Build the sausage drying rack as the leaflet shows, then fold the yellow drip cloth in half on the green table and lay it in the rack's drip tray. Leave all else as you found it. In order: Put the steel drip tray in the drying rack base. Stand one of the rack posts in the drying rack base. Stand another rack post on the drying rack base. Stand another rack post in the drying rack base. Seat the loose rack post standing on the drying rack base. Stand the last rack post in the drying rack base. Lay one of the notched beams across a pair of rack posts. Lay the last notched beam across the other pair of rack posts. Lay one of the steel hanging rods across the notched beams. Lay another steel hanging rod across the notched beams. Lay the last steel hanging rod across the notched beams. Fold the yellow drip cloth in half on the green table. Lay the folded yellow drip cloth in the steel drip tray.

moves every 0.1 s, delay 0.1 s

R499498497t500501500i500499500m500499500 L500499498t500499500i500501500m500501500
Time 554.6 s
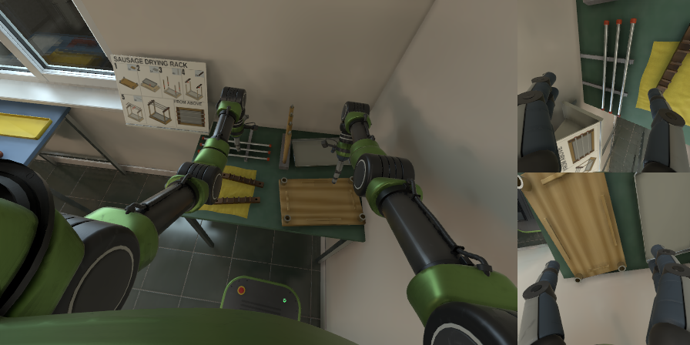C560 R579703370500600500521500598126t500425646i512574647m488574647e569617307 L481698410510588547481548414126t500575645i512426647m488426647e460635314

R499500496t500509500i500491500m500491500 L503501494t500491500i500509500m500509500
R500503495501499500500t500512500i500488500m500488500 L507504486500499500500t500488500i500512500m500512500
R500506494502498500500t500511500i500489500m500489500 L514508473t500489500i500511500m500511500
R500508493503498500500t500510499i500490499m500490499 L521513460500498501500t500489500i500511500m500511500
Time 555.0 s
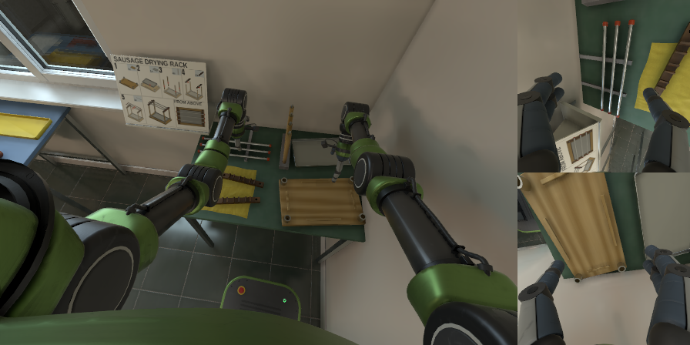C560 R579704370500600500521500598112t500435646i512564647m488564647e569616307 L483699408510588547482548414113t500566646i512436647m488436647e461636313

R500509493504498500500t500511500i500489500m500489500 L527516450500498501500t500489500i500511500m500511500
R500512492504497500500t500511500i500489500m500489500 L530518443500497501500t500489500i500511500m500511500
R500516492505496500500t500512500i500488500m500488500 L531519440500497501500t500489500i500511500m500511500
R499518492505495500500t500511500i500489500m500489500 L530519439t500489500i500511500m500511500
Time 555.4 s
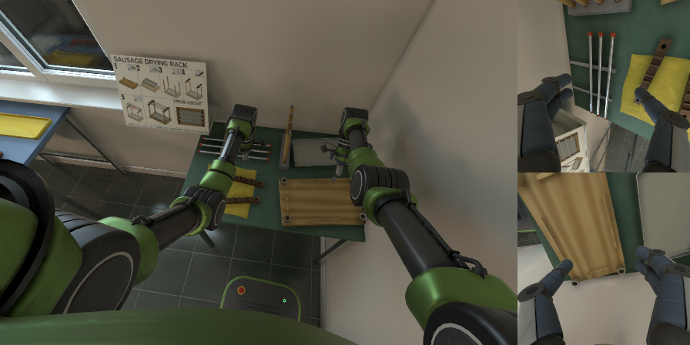C560 R579707369500600504518496598087t500447646i512551647m488551647e568622303 L491704393508588547484548414088t500553646i512448647m488448647e462645301

R499520491505495500500t500511500i500489500m500489500 L529518439499497500500t500489500i500511500m500511500
R499521489506495500500t500511500i500488500m500488500 L528517438t500498500i500502500m500502500
R499522487507495500500t500512500i500488500m500488500 L528516437499497500500t500488498i500509499m500509499
R499523485507494500500t500512500i500488500m500488500 L527515436499498500500t500498500i500501500m500501500
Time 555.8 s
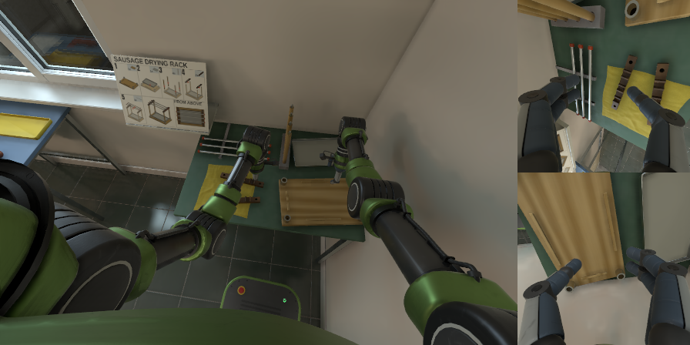C560 R579714367499600510512490599061t500460646i512538647m488538647e567628298 L500710373506588547486547413069t500543646i512458647m488458647e462653286

R499523485508494499500t500512500i500488500m500488500 L527513436498498500500t500487498i500510499m500510499
R498523484508493499500t500513500i500488500m500488500 L526512436498498500500t500501500i500501500m500501500
R498522484508494499500t500513500i500487500m500487500 L525512436497498500500
R498521483508493500500t500505499i500496499m500496499 L524512436
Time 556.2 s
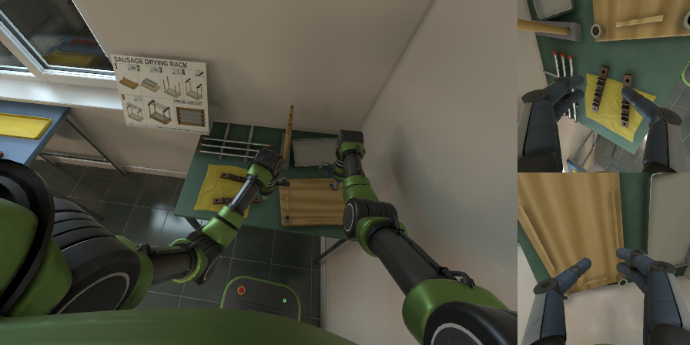C560 R578722363499598518505482598032t500475646i512524647m488524647e565638289 L509715353504589545488546412055t500536645i512464646m488464646e460657273

R498520483508494500500t500513496i500489497m500489497 L524511435497498500500
R498520483508494500500t500504499i500497499m500497499 L523510435497498500500
R498518484507494500500t500512496i500491498m500491498 L523510434497498500500
R498516485507495499500t500498502i500500502m500500502 L522510434497499499500
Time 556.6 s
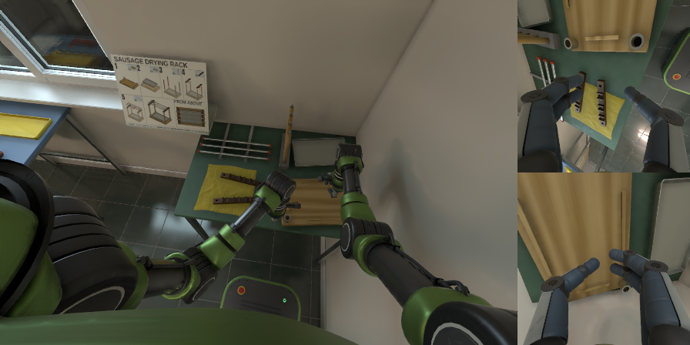C560 R578729358498596527499473596013t500485644i512516645m488516645e564645279 L517719332502590543490543410060t500539645i512462646m488462646e457659263

R498514485506495499500t500505498i500496499m500496499 L522510434497499499500
R498514486506496499500t500494502i500503501m500503501 L521509434497499499500
R498512488505496500500t500496502 L520509435497498499500
R498509490504497500500t500495502i500503501m500503501 L519508437496498499500
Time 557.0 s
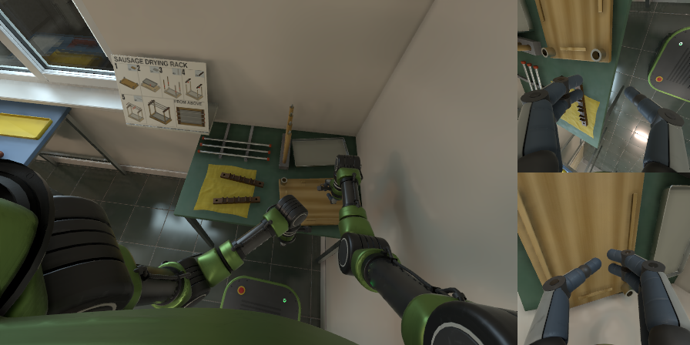C560 R578734354497594533493467594010t500487644i512514646m488514646e563650271 L524722310502591541491541409060t500539645i512462646m488462646e452660257

R498506492504497500500 L516507446
R498506493 L512505458
R499504495502498500500 L507504472498500499500
hold
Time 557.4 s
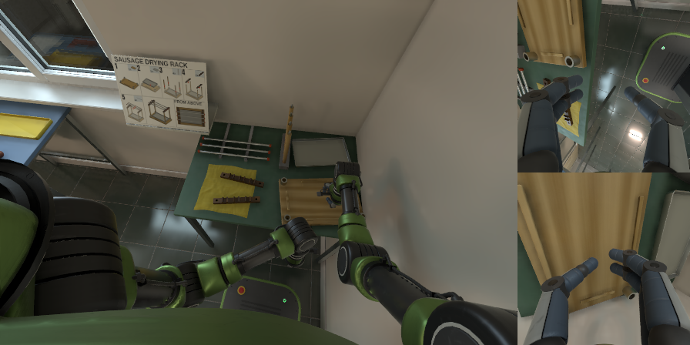C560 R577737352496593537490463592016t500483645i512516646m488516646e562652267 L529724294502592538493538408060t500539645i512462646m488462646e450660255

hold
L500500498
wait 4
R499499498 L499499499
L499498499
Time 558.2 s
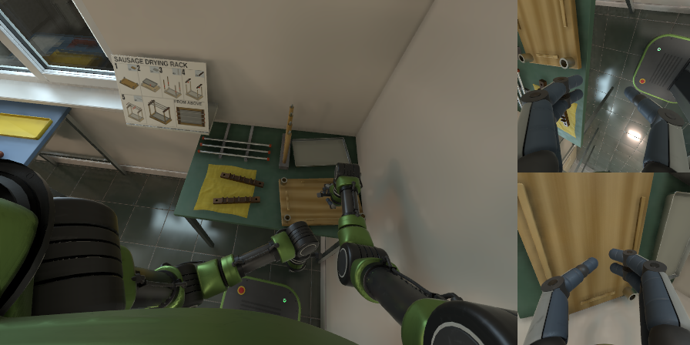C560 R577737351495593537489463592016t500483645i512516646m488516646e562653266 L530725291503593537493537407060t500539645i512462646m488462646e450660254

R499499498
hold
hold
B501500500
B506502499
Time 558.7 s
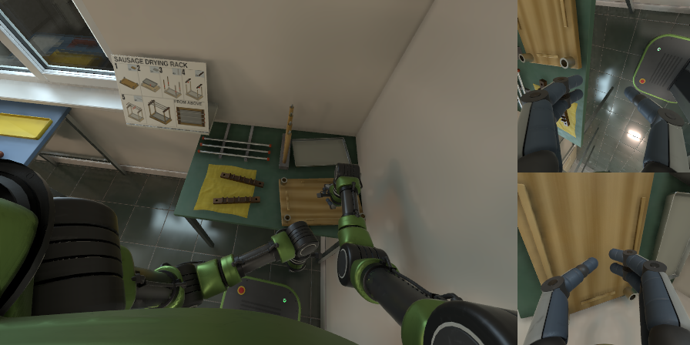C560 R577737351495593537489463592016t500483645i512516646m488516646e562653265 L530724291503593537493537407060t500539645i512462646m488462646e449660254

B515504497
B527507495
L499501502 B537510493
B546513492
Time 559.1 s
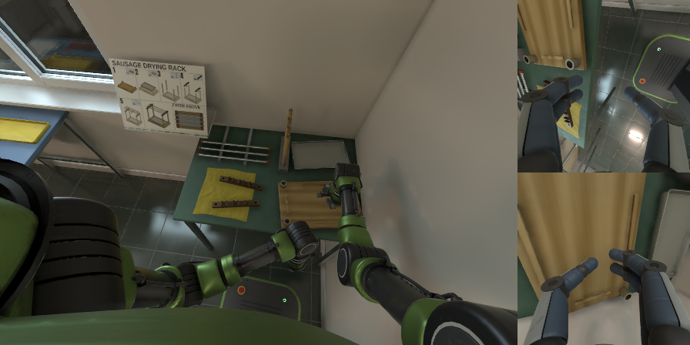C560 R577736353495593537489462592016t500483645i512516646m488516646e562653267 L530724293503593538493538408060t500539645i512462646m488462646e450660255

B552514490
B556515490
B556515489
B555515489
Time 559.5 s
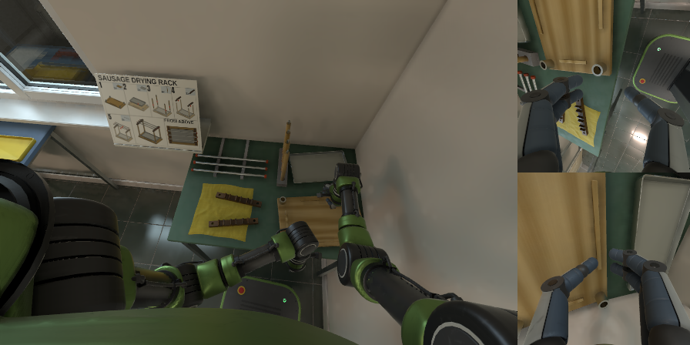C560 R577737351495593537489463592016t500483645i512516646m488516646e562653262 L530725291503593537493537407060t500539645i512462646m488462646e450660251

B552514490
B548513491
B541511493
B532508494
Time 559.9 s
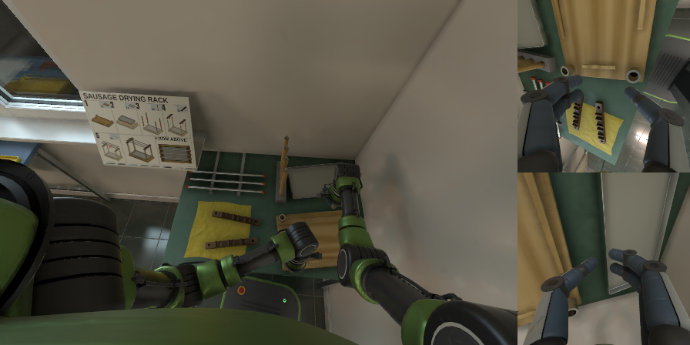C560 R577737350495593537489463592016t500483645i512516646m488516646e562653262 L530724290503593537493537407060t500539645i512462646m488462646e449660251

B521506496
B510503498
hold
hold
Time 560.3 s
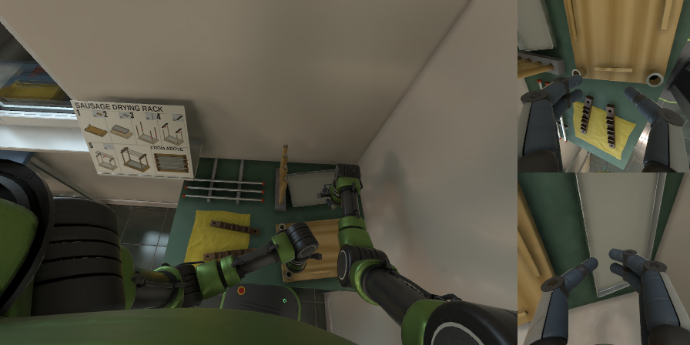C560 R577737349495593537489463592016t500483645i512516646m488516646e562653262 L529724289503593537493537407060t500539645i512462646m488462646e449660252

hold
hold
hold
hold
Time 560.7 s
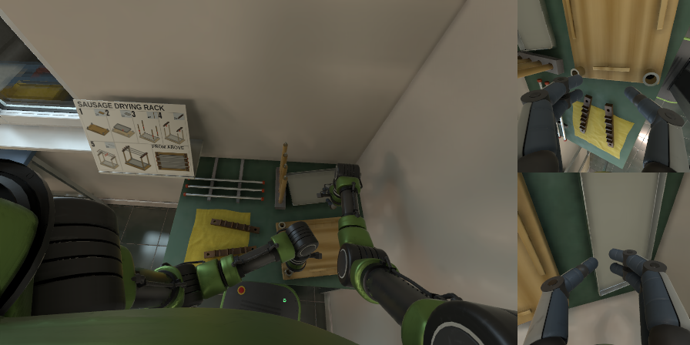C560 R577737352495593537489463592016t500483645i512516646m488516646e562653266 L530724292503593537493537407060t500539645i512462646m488462646e449660255

hold
hold
R499498497
hold
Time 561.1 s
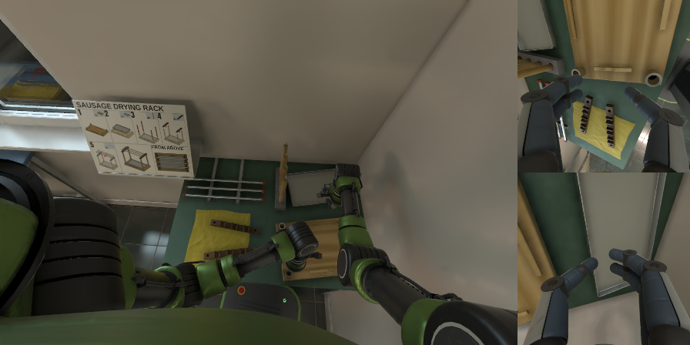C560 R577737351495593537489463592016t500483645i512516646m488516646e562653265 L530724291503593537493537407060t500539645i512462646m488462646e449660254

hold
hold
R500509499
R500518498501500500500
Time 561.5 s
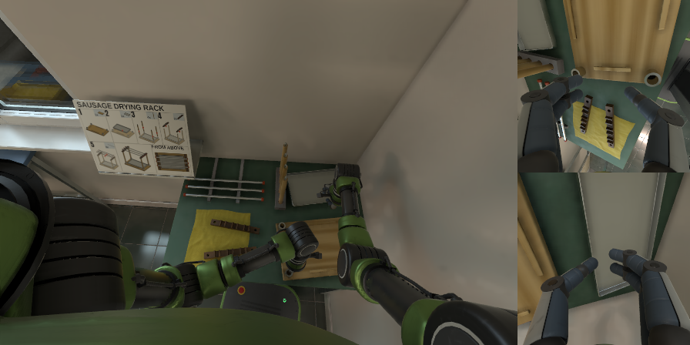C560 R577737351495593537489463592016t500483645i512516646m488516646e562653266 L530724291503593537493537407060t500539645i512462646m488462646e449660254

R500525498502501500500
R500524498
R500518498
R500511498
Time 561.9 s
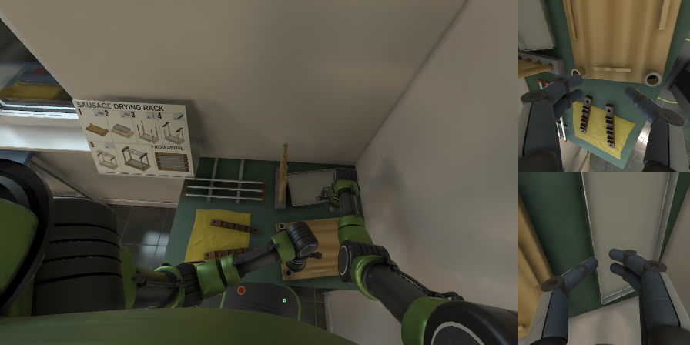C560 R577744351495592538490461592016t500483645i512516646m488516646e562652267 L530724291503593537493537407060t500539645i512462646m488462646e449660254

hold
hold
hold
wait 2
R499505500499500499500 L502506501497500500500
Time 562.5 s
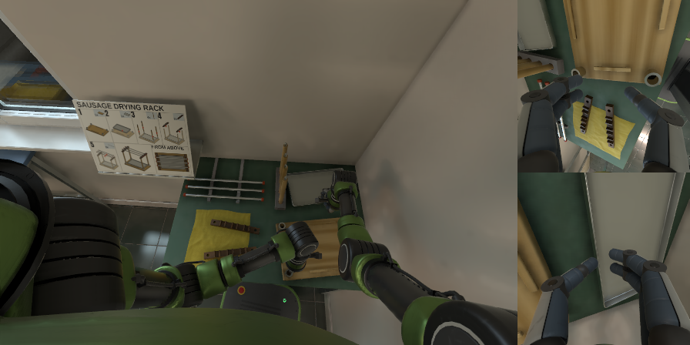C560 R577747350495592538490461592016t500483645i512516646m488516646e563652268 L530724291503593537493537407060t500539645i512462646m488462646e449660254

R499512501498500499500 L504514504493500500500
R499518501 L508526508487500501500
R499520501497500500500 L511535511482500501500
R499519501497500500500 L514542513479500501500
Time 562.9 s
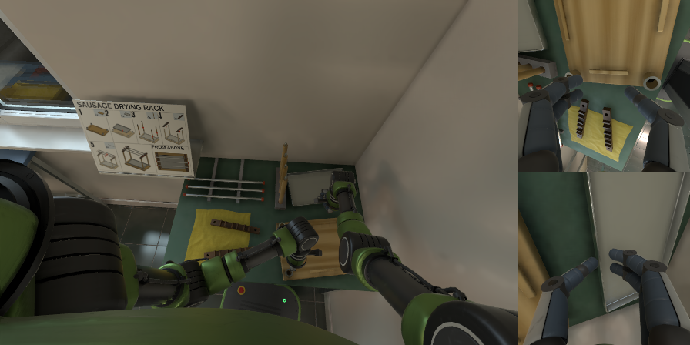C560 R577751351496593537490463592016t500483645i512516646m488516646e563650272 L531730293502596529493529405060t500539645i512462646m488462646e453660256

R500516500497500500500t500504500i500497500m500497500 L514543513478500501500
R500510499i500496500m500496500 L510539512482500501500
Rt500505500i500496500m500496500 L506533510486500501500
Rt500503501i500496500m500496500 L499527508492500500500
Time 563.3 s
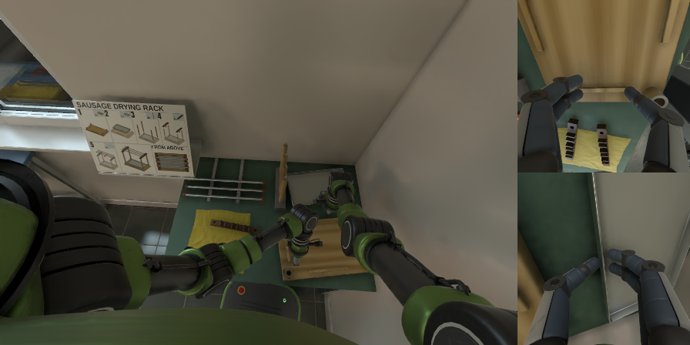C560 R577756351496594534490466594009t500487645i512513646m488513646e564644281 L535744296500600506493506400060t500539645i512462646m488462646e467657265

Rt500503501i500496500m500496500 L495521506495500500500
Rt500503501i500496500m500496500 L489514506498501500500
Rt500498500i500496500m500496500 L484507505499502500500
Ri500495500m500495500 L481502504
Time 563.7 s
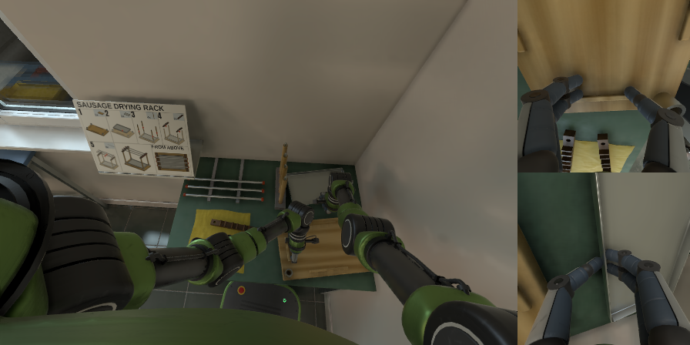C560 R577756351496594533490466594002t500491645i512509646m488509646e565644282 L534750299500600500492500400060t500539645i512462646m488463646e473655272

Ri500495500m500495500 L476501503500503501500
Rt500509497i500495497m500495497 L472502502
Rt500518492i500489494m500489494 L469502502500505502500
Rt500525487i500483490m500483490 L469502501t500499501
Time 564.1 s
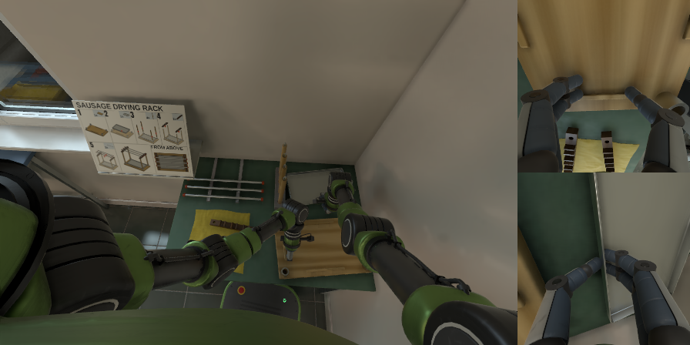C560 R576756351496594534490466594000t500491644i512507646m488507646e563644282 L529750300501600500492500400061t500540645i512462646m488462646e468656271

Rm500482490 L470502500500505502500
Rt500521488i500482490 L475503499
Rm500481490
hold
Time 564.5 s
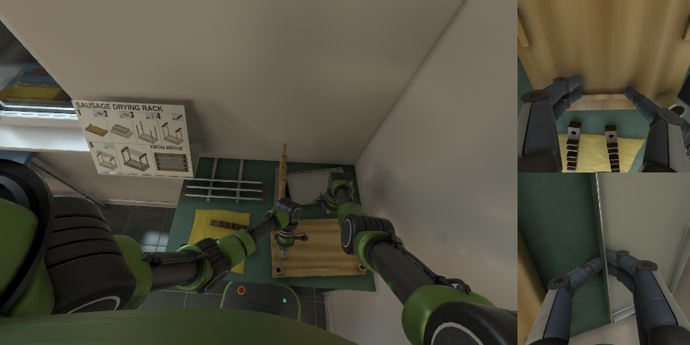C560 R576756351496594534490466593000t500493643i512507646m488507646e563644282 L524750301502600500489501401060t500539646i512462646m488461646e464657268

hold
Lm500501501
hold
Lt500501500
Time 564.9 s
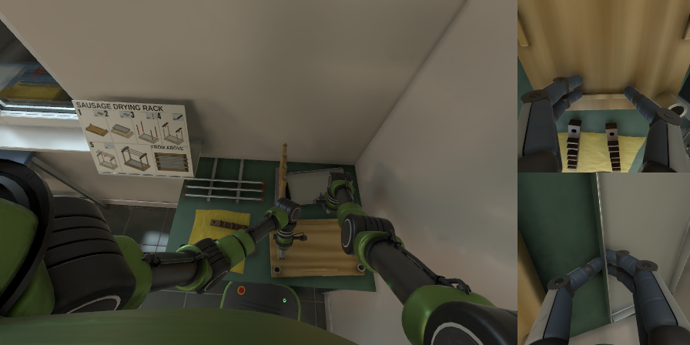C560 R577756351496594534490466593000t500493643i512507646m488507646e564644282 L523750301501600500488501401060t500538646i512462646m488461646e464657268

hold
R498498499
L494503497
R498498499 Lm500502500
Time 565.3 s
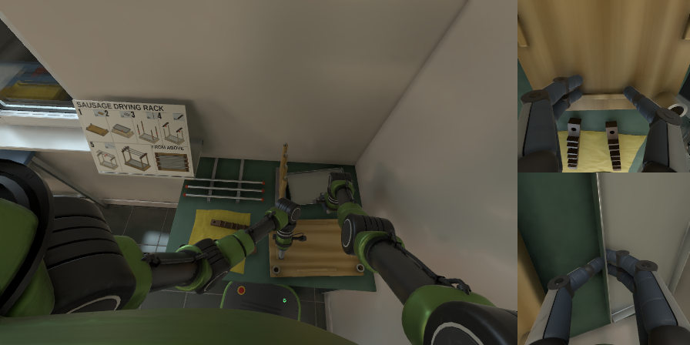C560 R577756351496594534490466593000t500493643i512507646m488507646e564644282 L523750301501600500488500401059t500538646i512462646m488461647e464657268

Lt500502499
Lm500502500
Lt500503500
Lm500502500
hold
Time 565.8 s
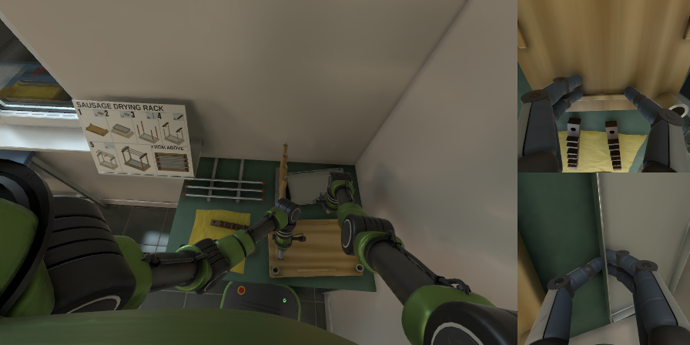C560 R577756351496594534490466593000t500493643i512507646m488507646e564644281 L522750301500600500487500401060t500539645i512462646m488462647e465657268

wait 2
Rt500520489i500481489
hold
R499497499 L498499498
R501491499503500500500 L499492495503500500500m500500501
R503482498507500500500 L500482493506500498500t500496500i500505500m500505500
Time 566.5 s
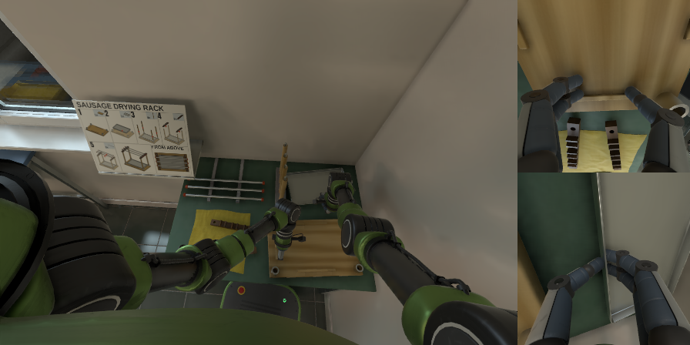C560 R577756351496594534490466593000t500493643i512507646m488507646e564644281 L522750301500600500487500401060t500540645i512462646m488463647e465657268

R506469496512500501500 L499471494509497495500t500489500
R507459491515500502500 L496464497511495491500i500505500m500506500
R507452482517500502500 L491466505510491486500t500495500i500505500m500505500
R506449471517500502500t500518491i500479489m500479488 L487471512508489482500t500497500i500505500m500505500
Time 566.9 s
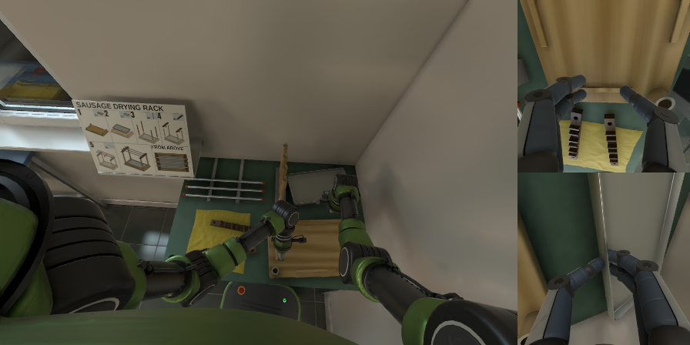C560 R579747349495589544491455589000t500494643i512509647m488509647e563652266 L522741300506599510491510401047t500531645i512467646m488468647e457659261

R501455458514500501500 L484477519507488480500t500499500i500501500m500501500
R497464446510500501500 L484480521506487479500t500489497i500507498m500508498
R491474438507500500500 L484481522507487479500t500499500i500502500m500501500
R488480435505501500500 L484481521507487479500t500494499i500506499m500506499
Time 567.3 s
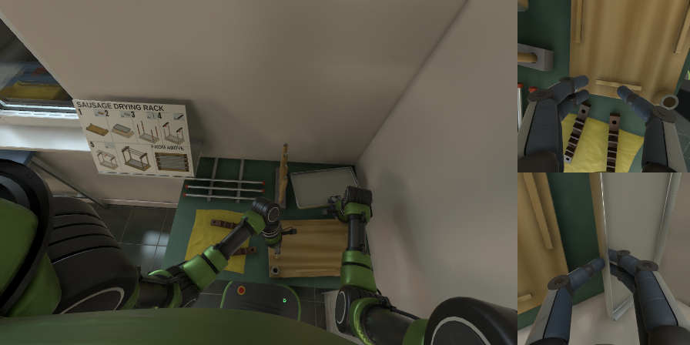C560 R579733337494583556491444582000t500494643i512509647m488508647e558659241 L518734306526595519507518402036t500526644i512472646m488473646e446660252

R484485434 L483481521507487479500t500504501i500499501m500498501
R481488434503502500500 L483482520506487479500
R478491434502502501500 L484482521506487478500t500504501
R476493434501503501500i500478487m500478487 L484482521506487478500
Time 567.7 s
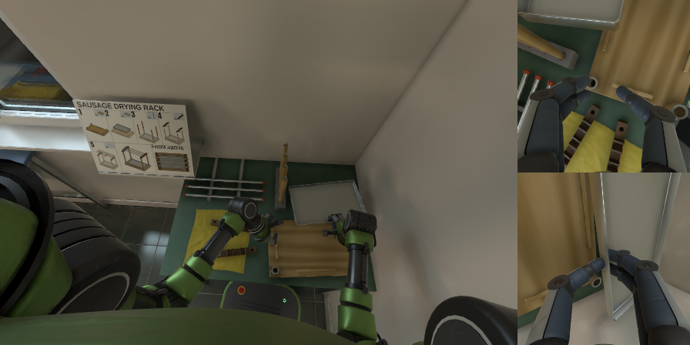C560 R574728316495581559492441580000t500494643i512509647m488508647e551659218 L513727314544585530526520406038t500528645i512473646m488473647e440659243

R474496435501503500500 L484482521507487479500m500499500
R473498436501503500500 L484482521507486479500
R472500438500503500500 L484482520506486479500
R473501443500503500500 L485482521506486479500
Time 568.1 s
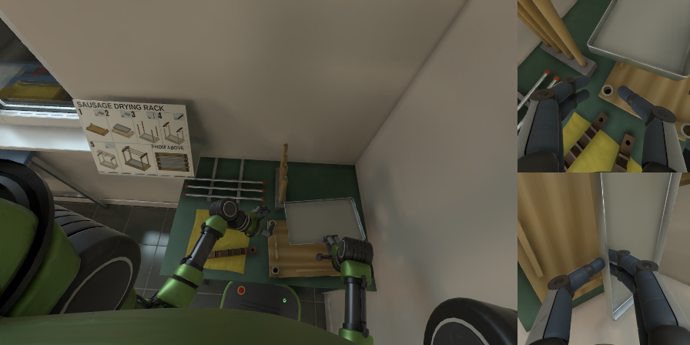C560 R566727295497581559495441581000t500493643i512508647m488508647e546654197 L509721321557570543544517412040t500529646i512472646m488472647e440658235

R477502455500503500500t500517492 L485482521506487479500
R483502467 L485483521507487479500
R490501481 L485483521506487479500
R495500490 L486484521506487480500
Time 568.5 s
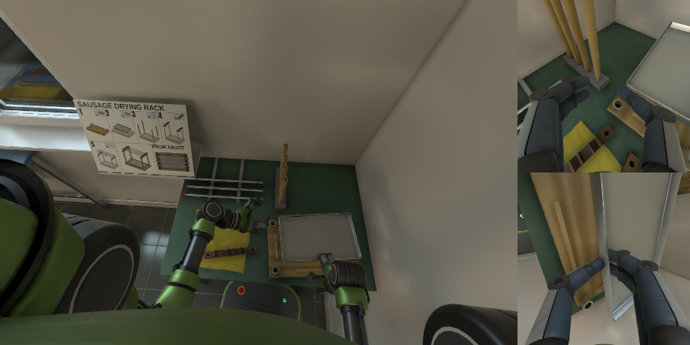C560 R559728281499581558498442581000t500493643i512508647m488508647e549647182 L504715329565552556560510421040t500529646i512472647m488472647e443657232

L488486518505489483500
L491490513504492487500
R499499499 L494493508503495491500
L497496504
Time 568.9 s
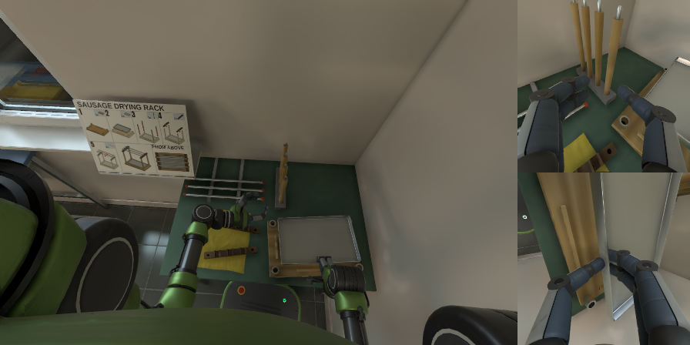C560 R558728279499581558498442581000t500493643i512508647m488508647e550645180 L501710335566537565570501429040t500529646i512472646m488472647e445657231

hold
L500499500500499499500
hold
Rt500516493i500477487m500477487
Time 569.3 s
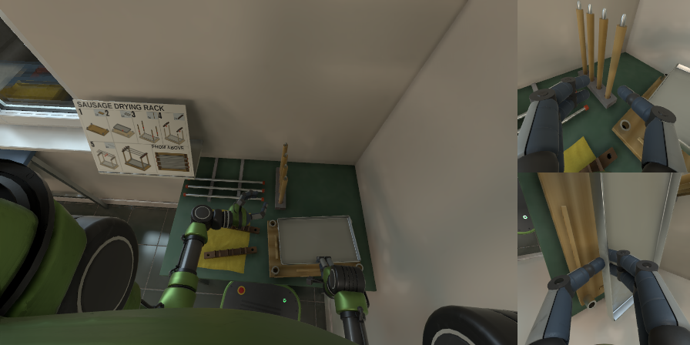C560 R558728279499581558498442581000t500493643i512508647m488508647e550645180 L500710335566534567571500430040t500529646i512472646m488472647e446657231

R500499500502500500500
hold
hold
hold
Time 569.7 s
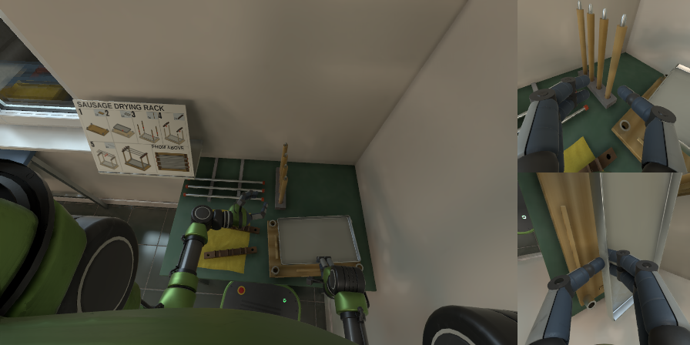C560 R558728279499581559498441581000t500493643i512508647m488508647e550645179 L500710335566534567571500430040t500529646i512472646m488472647e446657231

R500505500498501500500
R501513501495501500500 L499500500
R501522502491501500500
R501528502488501500500
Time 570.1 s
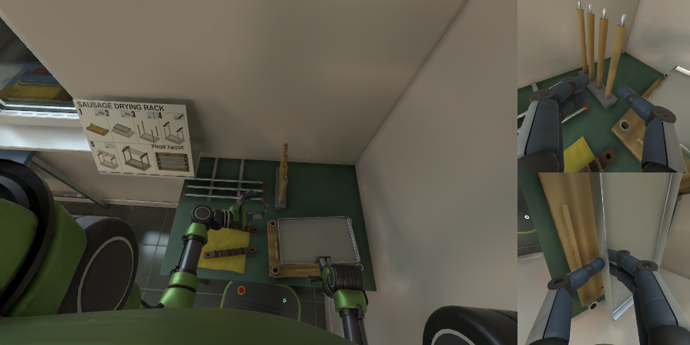C560 R558731279499583556498444583000t500493643i512508647m488508647e551646181 L500710335566534567571500430040t500529646i512472646m488472647e446657231

R501530502487501500500 L500500500
R500530501487500500500t500516493i500477486m500477486
R500527501489500499500
R500524501491500499500
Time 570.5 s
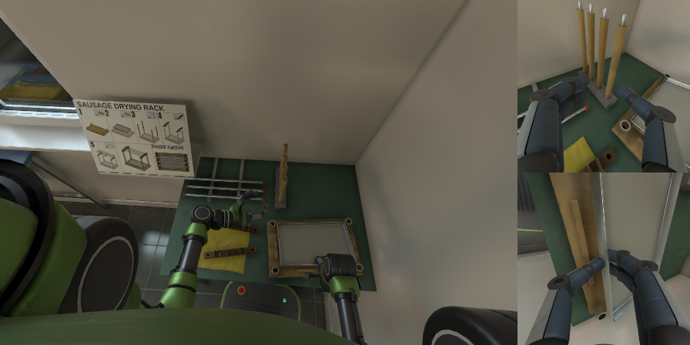C560 R558741279499590543499457590000t500493643i512508647m488508647e552651190 L500710335566534567571500430040t500529646i512472647m488472647e446657231

R500520500494500500500
R500518500494500500500t500512495i500483491m500483490
Rt500504499i500495498m500494498
R500506501t500500499i500501501m500501501
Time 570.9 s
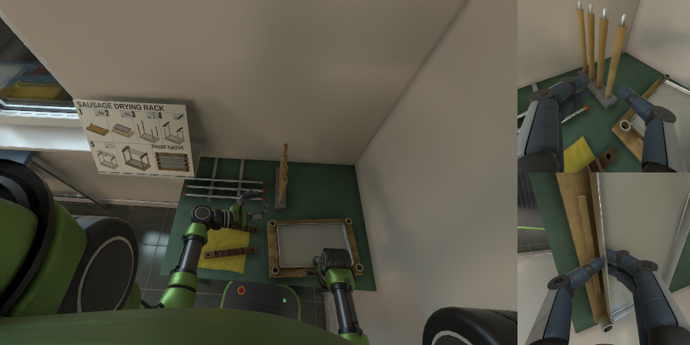C560 R558748279500594535499465594000t500492644i512507646m488507646e553654197 L500710335566534567571500430040t500529646i512472646m488472647e446657231

Rt500499499i500503500m500503500
Rt500497500i500504500m500504500
Rt500496500i500505499m500505499
Rt500492501i500506500m500506500
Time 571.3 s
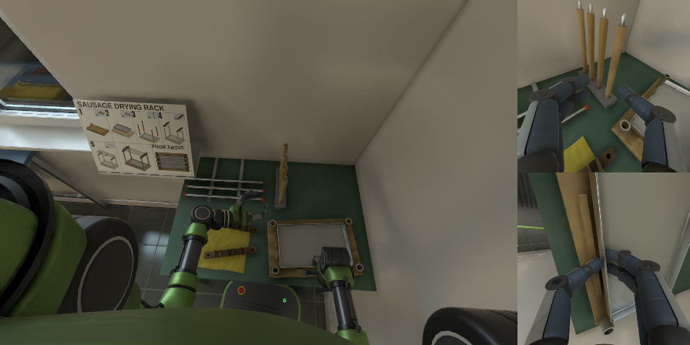C560 R558749280500594534499466594002t500491643i512510646m488510646e553655199 L500710335566534567571500430040t500529646i512472646m488472647e446657231

Rt500490502m500505500
Rt500489503
Rt500488504
Rt500488504i500501500
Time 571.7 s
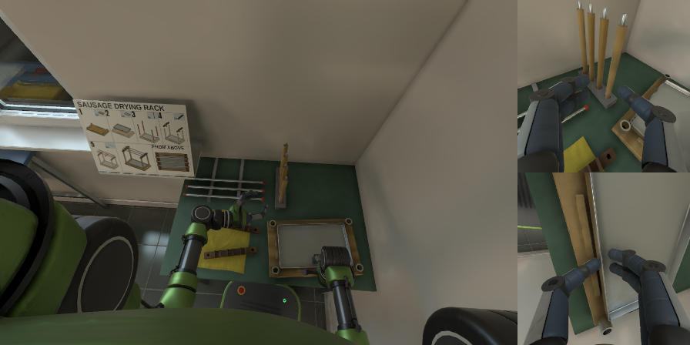C560 R558749280500594534499466594011t500487643i512515646m488515646e553655199 L500710335566534567571500430040t500529646i512472647m488472647e446657231

Rt500487504
Rt500486504
hold
Rt500485505
Rt500485505
Rt500484505
R500499495500500500500t500484505 L504499501
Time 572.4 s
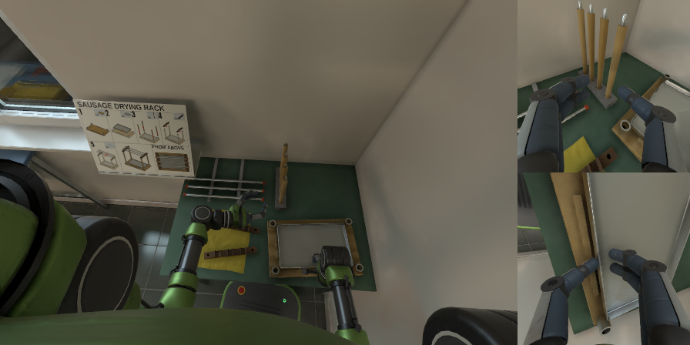C560 R558748281500594535499465594014t500485644i512516646m488516646e553655199 L500710335566534567571499430040t500529646i512472646m488472647e446657231

R500492495501500500500t500483504 L510499504
R500482492503500500500t500483504 L520499509
R500472487505500500500 L530500513
R500472476506500500500t500504499 L537500518
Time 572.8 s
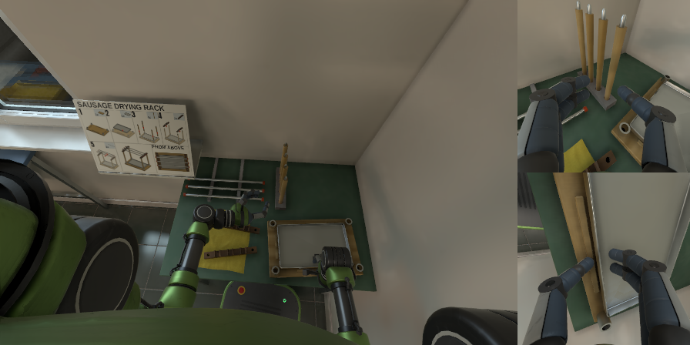C560 R558746280500593536499464593026t500473648i512516646m488516646e553654197 L503710337566534567571500430040t500529646i512472647m488472647e445658232

R500485459503501500500t500512497 L539499521
R500505449498503501500t500513497 L534499521
R499525448493505501500 L526499518
R497538452489507501500t500504499 L516500513
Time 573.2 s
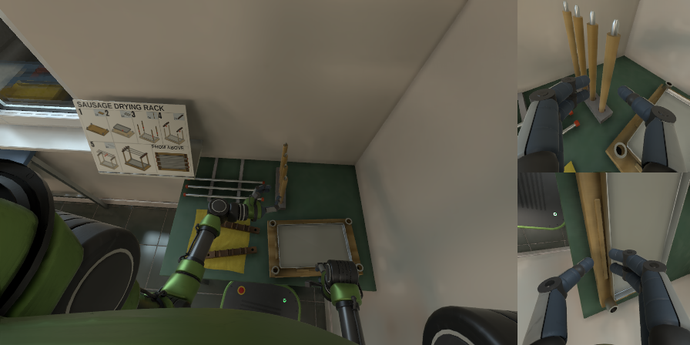C560 R558740269500592539500461592020t500479646i512516646m488516646e551648185 L515710343566534567572500430040t500529646i512472647m488472647e444659241

R497545455487508501500 L509500508
R497547456486509501500 L504500504
R497548456485510501500
R497546457486509501500
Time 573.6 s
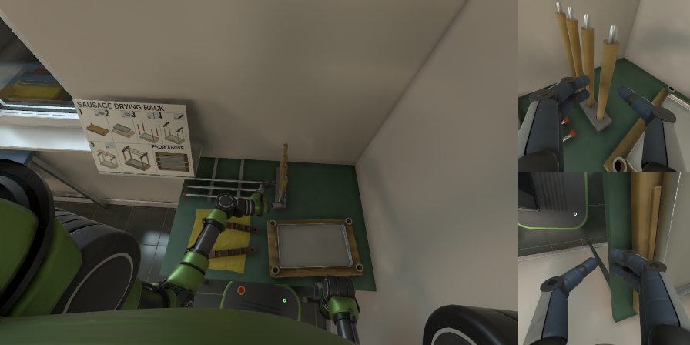C560 R557753254501596527508473596016t500482645i512516646m488516646e550648184 L519710346566534567571499430040t500529646i512472647m488472647e444660245

R497543461487508501500
R497536467489507501500
R498528475491506501500
R499518483494504501500
